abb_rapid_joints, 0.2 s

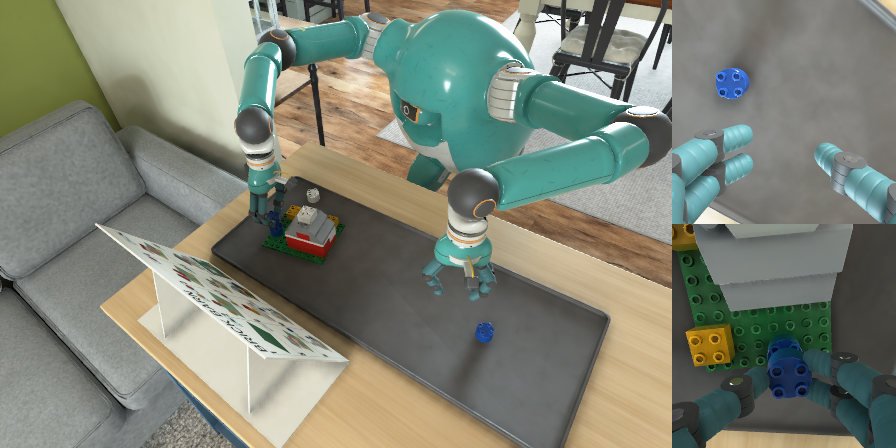R joints 133 33 -92 59 108 -84 29, 627 -3 71, 5 2 -100, 92 39 5, 21, tips 0 -18 145, 12 21 147, -12 21 146. L joints 133 98 -98 96 -74 90 -21, 503 428 103, 0 1 -100, 72 -70 -1, 43, tips 0 31 145, 12 -30 146, -12 -30 146. Torso joints 336. Base. Camera 921 679 775, -39 -57 -72, -77 63 -8
T_ROB_R: MoveAbsJ [132.8,33.1,-92.1,58.8,107.9,-83.5,29.2], vmax, fine, tool0;
T_ROB_R: g_MoveTo 21.4;
T_ROB_R: Set_thumb [0.0,-17.7,144.9];
T_ROB_R: Set_index [11.5,21.0,146.7];
T_ROB_R: Set_middle [-11.5,20.7,146.2];
T_ROB_L: MoveAbsJ [133.0,98.4,-98.1,95.7,-74.2,89.7,-20.6], vmax, fine, tool0;
T_ROB_L: g_MoveTo 43.4;
T_ROB_L: Set_thumb [0.0,30.7,145.1];
T_ROB_L: Set_index [11.5,-30.0,146.4];
T_ROB_L: Set_middle [-11.5,-29.8,146.2];
Set_torso [336.2];
Set_base [0.0,0.0,0.0];

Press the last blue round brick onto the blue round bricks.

T_ROB_R: MoveAbsJ [132.8,33.0,-92.1,58.7,107.9,-83.5,29.1], vmax, fine, tool0;
T_ROB_R: g_MoveTo 6.7;
T_ROB_R: Set_thumb [0.0,13.5,127.0];
T_ROB_R: Set_index [11.5,-7.0,134.8];
T_ROB_R: Set_middle [-11.5,-4.7,135.6];
T_ROB_L: MoveAbsJ [129.1,102.8,-98.6,93.5,-75.5,87.2,-25.0], vmax, fine, tool0;
T_ROB_L: g_MoveTo 43.5;
T_ROB_L: Set_thumb [0.0,31.0,145.2];
T_ROB_L: Set_index [11.5,-29.9,146.4];
T_ROB_L: Set_middle [-11.5,-29.9,146.2];
Set_base [0.1,-0.1,0.0];
